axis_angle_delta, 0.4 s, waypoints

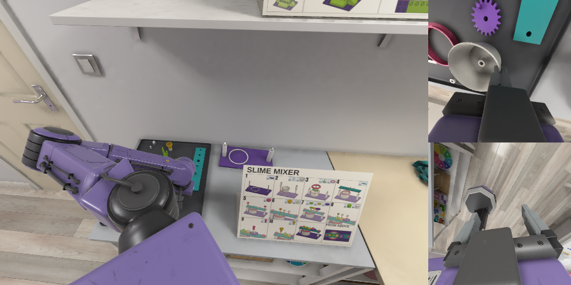R 348 -377 364, 0 0 -100, 0 -100 0, 94. L 166 458 53, -14 12 -98, 74 -64 -19, 5. Base. Head 58 46. Camera 93 68 773, 37 59 -72, 85 -53 0

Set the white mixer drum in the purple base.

right position: 0.0 0.0 0.0
left position: 2.3 0.2 3.3; rotation: -0.09 -0.06 -0.99 6.1; gripper: 0.0
head: -0.1 0.0
